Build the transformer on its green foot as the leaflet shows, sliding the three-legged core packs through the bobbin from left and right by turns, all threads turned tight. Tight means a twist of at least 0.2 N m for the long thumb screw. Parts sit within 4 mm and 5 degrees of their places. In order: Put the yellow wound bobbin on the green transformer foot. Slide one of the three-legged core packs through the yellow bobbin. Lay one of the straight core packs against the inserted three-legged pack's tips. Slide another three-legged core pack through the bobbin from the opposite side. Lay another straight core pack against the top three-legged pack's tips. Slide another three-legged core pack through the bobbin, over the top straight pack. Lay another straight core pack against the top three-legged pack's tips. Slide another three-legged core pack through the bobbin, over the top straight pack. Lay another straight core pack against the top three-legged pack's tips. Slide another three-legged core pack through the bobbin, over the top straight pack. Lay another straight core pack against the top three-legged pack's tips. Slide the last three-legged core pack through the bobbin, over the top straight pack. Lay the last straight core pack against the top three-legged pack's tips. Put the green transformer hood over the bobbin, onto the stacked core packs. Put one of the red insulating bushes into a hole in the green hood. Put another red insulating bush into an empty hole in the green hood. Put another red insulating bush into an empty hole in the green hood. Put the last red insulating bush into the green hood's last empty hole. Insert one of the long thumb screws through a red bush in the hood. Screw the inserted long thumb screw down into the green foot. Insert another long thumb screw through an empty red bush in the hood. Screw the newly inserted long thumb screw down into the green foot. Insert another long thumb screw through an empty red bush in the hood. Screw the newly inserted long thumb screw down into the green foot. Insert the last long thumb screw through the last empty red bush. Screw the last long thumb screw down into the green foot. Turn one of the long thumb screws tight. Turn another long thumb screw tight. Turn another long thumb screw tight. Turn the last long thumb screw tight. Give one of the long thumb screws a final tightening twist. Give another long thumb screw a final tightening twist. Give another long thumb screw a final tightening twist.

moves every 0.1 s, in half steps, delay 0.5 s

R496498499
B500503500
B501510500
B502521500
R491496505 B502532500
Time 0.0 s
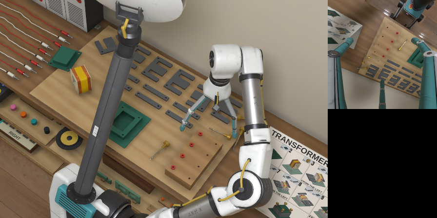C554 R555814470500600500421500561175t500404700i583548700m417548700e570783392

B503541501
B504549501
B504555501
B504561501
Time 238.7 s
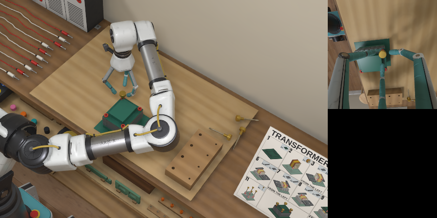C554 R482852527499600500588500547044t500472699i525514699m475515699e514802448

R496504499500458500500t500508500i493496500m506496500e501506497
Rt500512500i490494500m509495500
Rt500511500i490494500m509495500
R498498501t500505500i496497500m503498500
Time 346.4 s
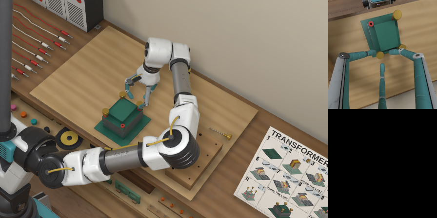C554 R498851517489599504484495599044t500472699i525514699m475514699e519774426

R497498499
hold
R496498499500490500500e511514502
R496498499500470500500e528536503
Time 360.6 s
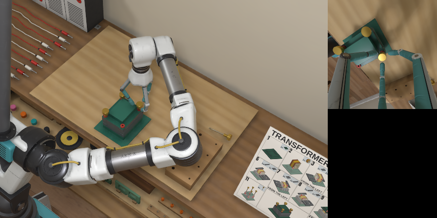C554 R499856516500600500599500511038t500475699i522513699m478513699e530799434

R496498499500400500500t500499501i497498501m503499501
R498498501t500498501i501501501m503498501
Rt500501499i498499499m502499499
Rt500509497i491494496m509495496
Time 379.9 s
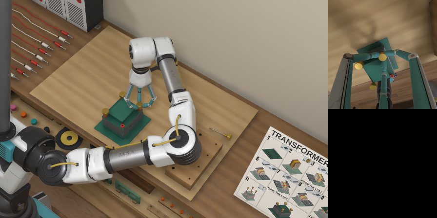C554 R499857516500600500500500400018t500485697i514506698m489511698e528793432

R493494485t500531487i504485502m534508488
Ri502488501m532508490
Rt500489506i537516517m484525512
R493492485t500480506i541519516m479527511
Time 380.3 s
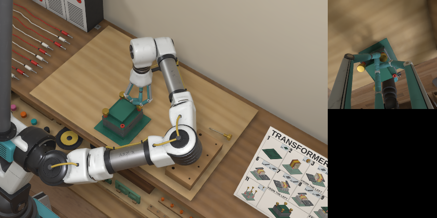C554 R499857518500600501497501400029t500492695i470500678m496475687e528794433

R495492491t500472505i540518512m477529510
R501494502t500477501i538520509m484517503
R505492509t500494499i535518507m495514501
R504484505t500504498i533517506m500510500
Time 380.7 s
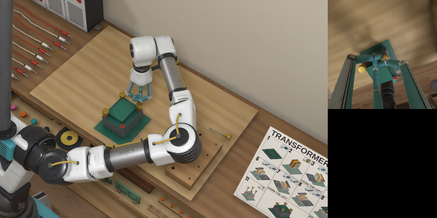C554 R499857518500600501498501400019t500494696i483495688m497476690e528794433

R499476503t500506499i513506502
R494472500i493496500
R494478502i488494499
Ri490495499
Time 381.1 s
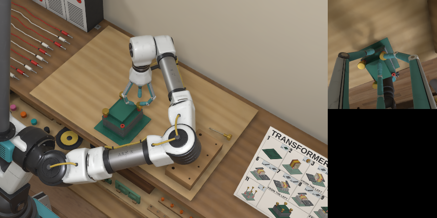C554 R499855517500600500498500400046t500466701i522513698m473508700e528793433

hold
R497496499
hold
hold
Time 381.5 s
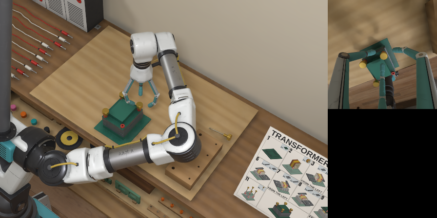C554 R499852517500600500498500400048t500471699i529516700m475514700e527792434

R499486498t500501500i498499500m502499500
R507476496t500506499i493496498m507496498
R533478491t500501500i499500500m501500500
R564490485e506510462
R595508476503502501500m497502501
R614518470503502503500
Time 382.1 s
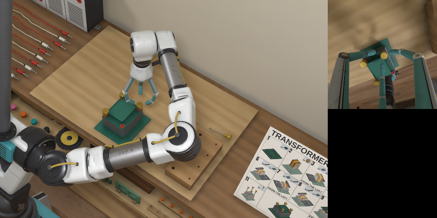C554 R499851517500600500498500400044t500471699i525514700m475514700e527791434

R623526469
R627530470501502502500
R627530470503502501500
R626530468503504501500
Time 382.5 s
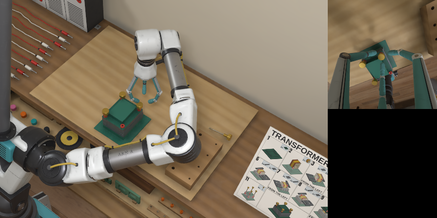C554 R506848516499600500498500400040t500473699i523514699m477514699e528792429

R626530468e505524477
R624530469503502501500e504518488
R624528469
R626528468503502501500
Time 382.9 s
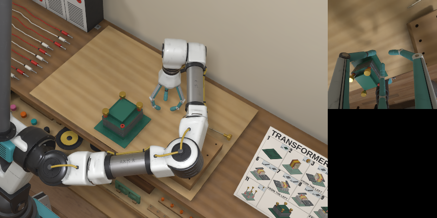C554 R528853511497600501497501400041t500473699i523514700m477514699e530799421

R626528468
R625530471503502501500
R617530471
R605532473502502499500
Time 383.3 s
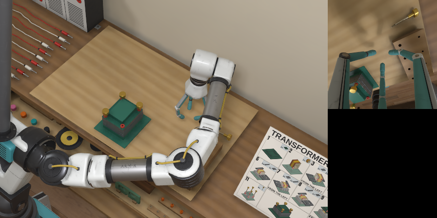C554 R550859506495600503495503400041t500473699i523514700m477514699e530803418

R571532480
R537530490
R511520496
hold
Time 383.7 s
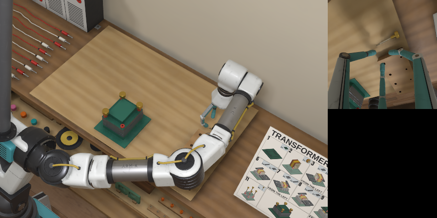C554 R573865500493600504494504400041t500473699i523514700m477514699e532806422

hold
hold
hold
R494506500501502502500
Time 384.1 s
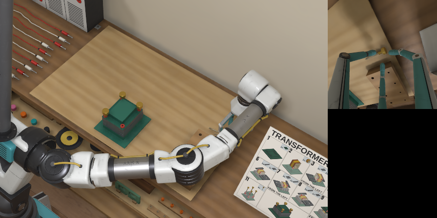C554 R585871497493600505494504400041t500473699i523514700m477514699e532809425

R492518503
R492532503
R492538503
R492536501
R494528500
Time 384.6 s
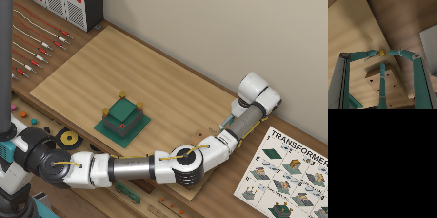C554 R585871497494600505494504400041t500473699i523514700m477514699e532809425

R496516499
hold
hold
Rt500503500i498498500m502498500
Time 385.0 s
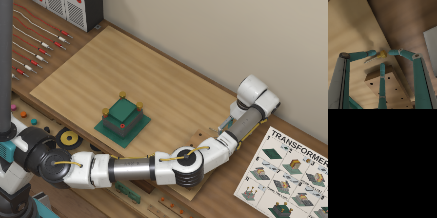C554 R584877498493600505493504400041t500473699i523514700m477514699e533812424

Rt500508500i493495500m507496500
Rt500512500i490494500m510494500
Rt500512500i489494500m510494500
Rt500502499i497498499m503498499
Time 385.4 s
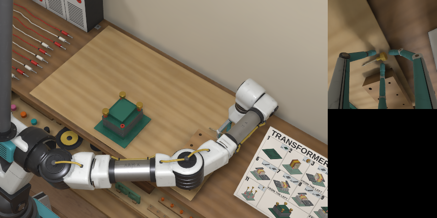C554 R584881498493600505493505400041t500473699i523514700m477514699e533813424

Rt500506497i490494496m509495496
Rt500512495i483490492m516492493
Rt500516495i479488492m519490493
Ri480488491m517491493
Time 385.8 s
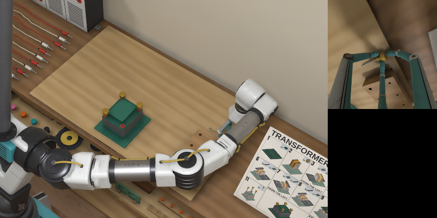C554 R584881498493600505493505400018t500485700i514508700m486508700e533813424

Rt500512496
hold
Rm517492493
hold
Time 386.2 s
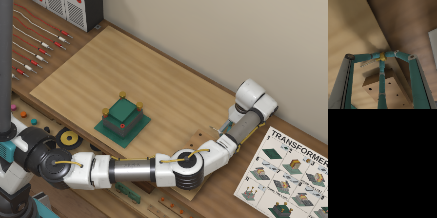C554 R584881498493600505493505400012t500488698i512507699m490505698e533813424

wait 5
R497480499e499490511
R495462497
R491432499501506502500i481487492m518493493
R480416498504516505500
R463420496506536513500
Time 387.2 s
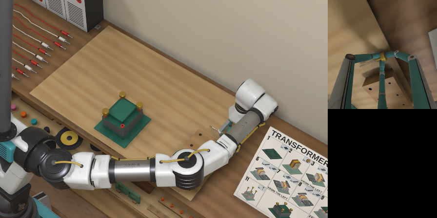C554 R584881498493600505493505400012t500488698i512507699m490505698e533813424

R444440491511554520500
R432460491511566526500
R425470491512572530500
R423474492509572533500i479488491
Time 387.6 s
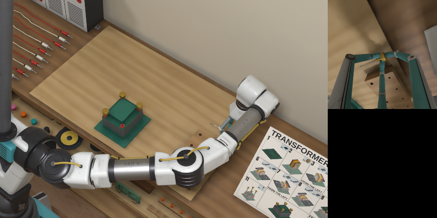C554 R583872498492599506489505401012t500489698i512507699m490505698e532809424

R423474492508572535500
R423476492505572539500
R424476494503570541500e485520437
R423478492502568544500
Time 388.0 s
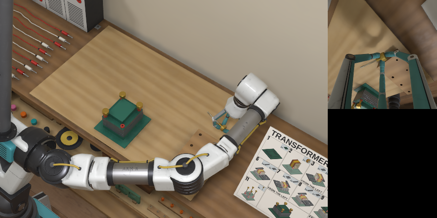C554 R573864497483597517454508411012t500489698i513507699m491505698e531809414

R423476492501566546500
R423478492498566549500
R424478494496564552500
R424480494494562553500
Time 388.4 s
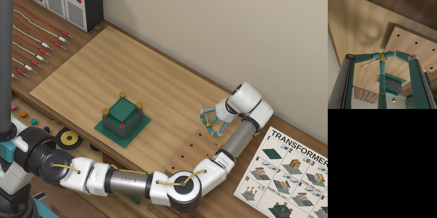C554 R559859497473591530421497439012t500489698i512507699m490505698e529813402

R423480492493560555500
R423478492492556558500
R423478492490554558500
R424478494489552561500
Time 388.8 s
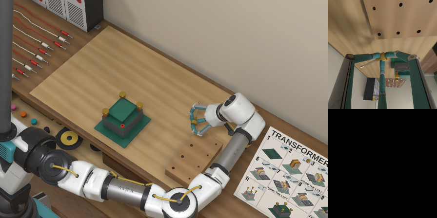C554 R546855497463582543408472474012t500489698i512507699m490505698e526817391

R424480494488550563500
R424480494486548564500
R424480494484544566500
R422480495483542567500
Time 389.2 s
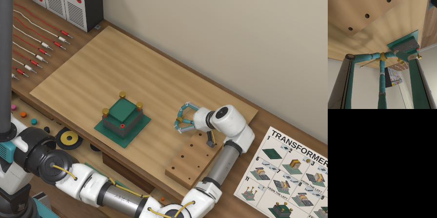C554 R532852496455571554419442508012t500489698i512507699m490505698e521822382

R422482495481538570500
R422482495481536570500e463526458
R422482495482532572500e463526460
R422480495480530572500e461526460
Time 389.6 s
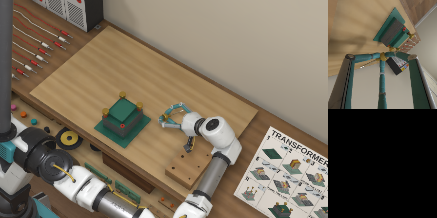C554 R519847496448557563452419533012t500489698i512507699m490505698e516826372

R422480495480526572500m518494493
R422480495479524575500
R423484496479520575500
R429488496479516570500
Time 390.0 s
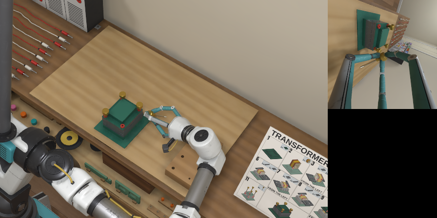C554 R505844496442542570497413549012t500489698i512507699m490505698e509831365

R435494496482512561500e468510473
R455506498487508542500e477510482
R474516498493504523500
R489516499
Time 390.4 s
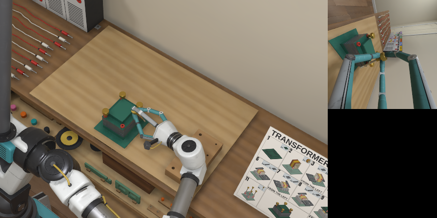C554 R492840495439524575541429557012t500489698i512507699m491505698e502833358

hold
hold
hold
hold
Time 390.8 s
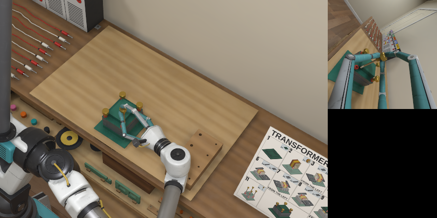C554 R484840495438513577563449559012t500489698i512507699m491505698e498835354

hold
hold
R498500501
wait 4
R496500501
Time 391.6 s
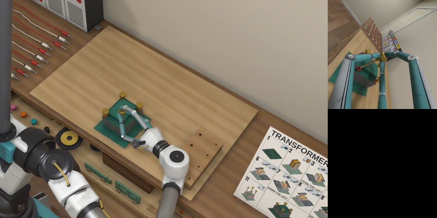C554 R483841495438512577563450559012t500489698i512507699m491505698e498835354

R496504501502500499500
R496508501
R496510501503500501500
R496510501t501511496i478488490
R496512501
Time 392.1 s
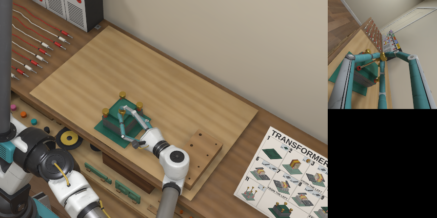C554 R484841495438512577563450559012t500489698i512507699m491505698e498835354

R497512499
R497512499
R497510499
R497510499
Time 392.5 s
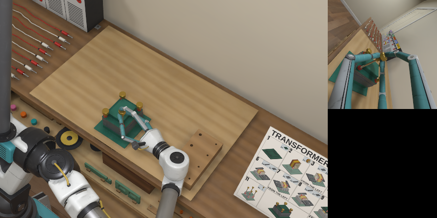C554 R483843496438511577564449558012t500489698i512507699m491505698e498835354

R498510501
R498512501
R496512501
R496512499
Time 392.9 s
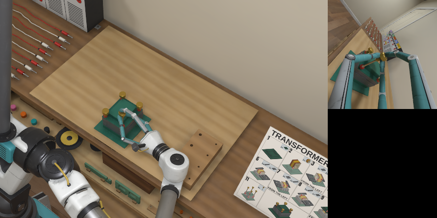C554 R483846495438511577564449558012t500489697i512507699m490505698e498835354

R497510499
R497510499
R497512499
R498496501t501510497i479487490
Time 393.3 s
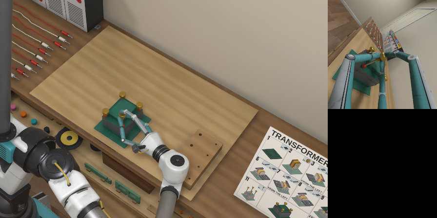C554 R484848496438511577564449558012t500489697i512507699m490505698e498834354

hold
Rt501508497
Rt501509497i476486489
hold
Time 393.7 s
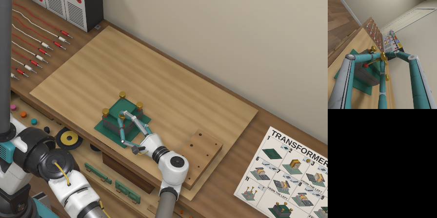C554 R483850495438510577564449558012t500490697i513509699m492507698e498834354

Rt501510497i477487490
Rt501510497i478488491
R497494499
R497492499
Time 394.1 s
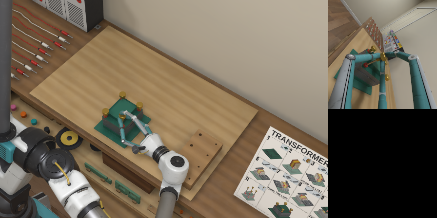C554 R483849495438511577564450558012t500489697i513508698m491506698e498834354

R497490497t501510497i477487490m517494494
R498492494
hold
hold
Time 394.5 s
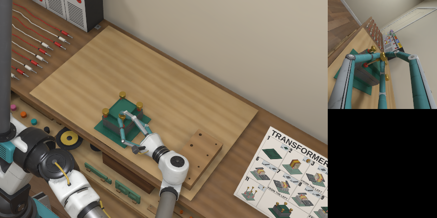C554 R484849495438511577564449558012t500489698i513508698m491506698e498834354

Rt501510497i478488491
hold
hold
hold
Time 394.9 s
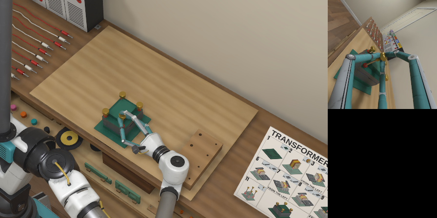C554 R484848495438511577564449558012t500489698i513507698m491505698e498834354

R496500501
R496504501
R496508501
R497510499t501510496i477488490
R497510499499500498500
R498512501t501510497i478488491
R498496501500500500500t501509497m516492493
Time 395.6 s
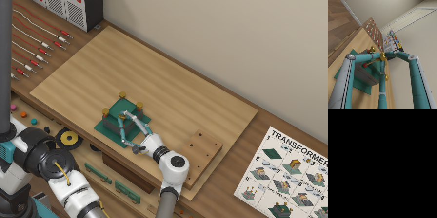C554 R484848495438511577564449558012t500489698i513507699m491505698e498834354

R500494500500500500500t501509497
R497488499t501510497i476488490
Rt501510497
Rt501510497i477488490m516494494
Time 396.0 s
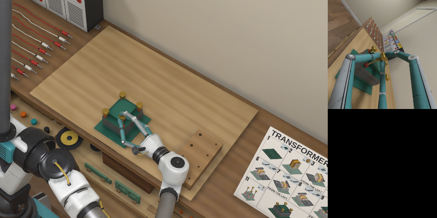C554 R483850495438511577563449558012t500490697i513509699m492507698e498834354

Rt501510496i478488490
R496494499t501510496
R496492499t501510496i477488490
R496490501t501510496
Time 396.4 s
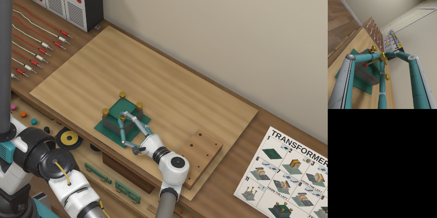C554 R484849495438511577563449558011t500489698i512508699m491505698e498834354

R496492506t501510497i478488490
R494494508
hold
Rt501510497i476487490
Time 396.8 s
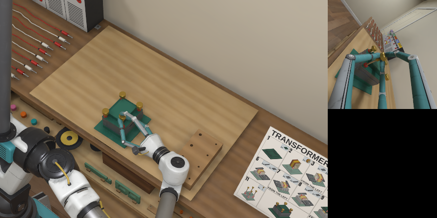C554 R484849495438511577563449558012t500489698i512508699m490505698e498834354

hold
hold
R498498501t501510496i478489490
R498502501t501510496
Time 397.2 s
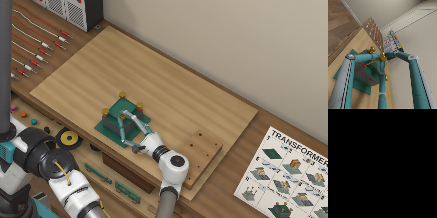C554 R483848496438511577563449558012t500489698i512508699m490505698e499833354

R498506501t501510497i478488490
R498510501
R498512501
R498512501498502501500
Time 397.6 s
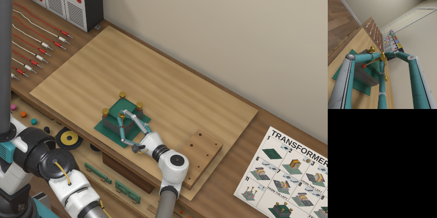C554 R483848496438511577563449558011t500489698i512508699m490505698e499833355

R498512501
R496512499
R496512499t501510497m517496494
R497512499
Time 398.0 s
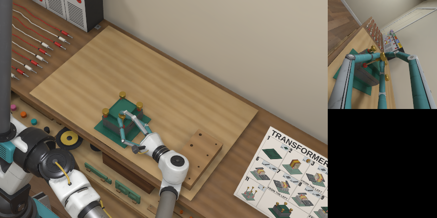C554 R483850496438511577563449558011t500489698i512508699m490505698e499833355

R497512499
R497512499
R497512499
R497510499
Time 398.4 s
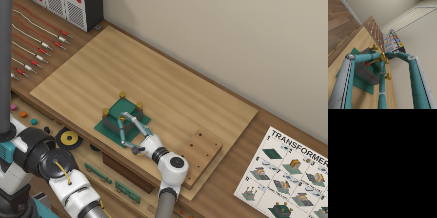C554 R484853496438511578564450558011t500489698i512507699m490505698e499833355

R497510499
R497510499
R497508499
hold
